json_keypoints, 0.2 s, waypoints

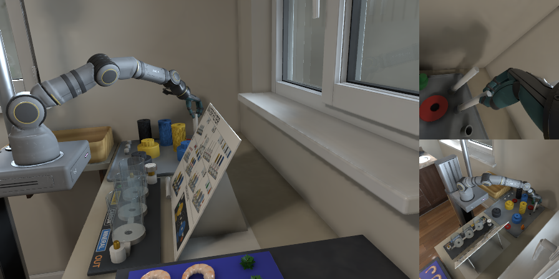R 605 381 138, 7 5 -100, 86 50 9, 9, tips 13 29 105, 17 50 105, 4 49 105. Base. Camera 484 -1009 449, 12 95 -29, 99 -14 -5
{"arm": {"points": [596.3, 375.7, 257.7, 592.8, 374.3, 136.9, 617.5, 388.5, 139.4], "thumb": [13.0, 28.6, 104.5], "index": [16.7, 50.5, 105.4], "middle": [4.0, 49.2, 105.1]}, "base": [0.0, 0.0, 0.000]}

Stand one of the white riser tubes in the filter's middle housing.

{"arm": {"points": [602.5, 352.4, 315.7, 601.1, 353.7, 195.3, 618.4, 363.6, 196.8], "thumb": [11.5, 33.7, 104.1], "index": [20.0, 47.2, 104.8], "middle": [2.6, 47.1, 105.2]}, "base": [0.3, 0.0, 0.000]}
